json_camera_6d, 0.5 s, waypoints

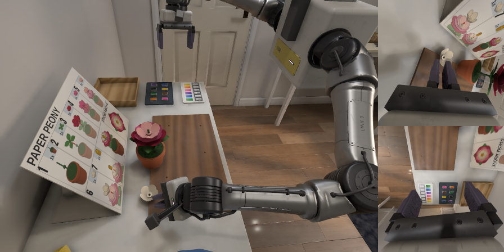R -47 -283 722, -6 85 52, -95 12 -30, 94. L -78 205 581, -68 29 68, -26 -95 15, 10. Camera 1441, 4 -73 -68
{"right": {"position": [-0.047, -0.283, 0.722], "rotation": [0.318, 0.511, -0.799, -0.946, 0.115, -0.303], "gripper": 0.094}, "left": {"position": [-0.078, 0.205, 0.581], "rotation": [-0.688, 0.072, -0.722, -0.257, -0.955, 0.149], "gripper": 0.010}}

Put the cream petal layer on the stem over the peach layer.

{"right": {"position": [-0.047, -0.283, 0.722], "rotation": [0.318, 0.511, -0.799, -0.946, 0.116, -0.302], "gripper": 0.094}, "left": {"position": [-0.119, 0.223, 0.609], "rotation": [-0.670, 0.054, -0.740, -0.217, -0.968, 0.126], "gripper": 0.010}}
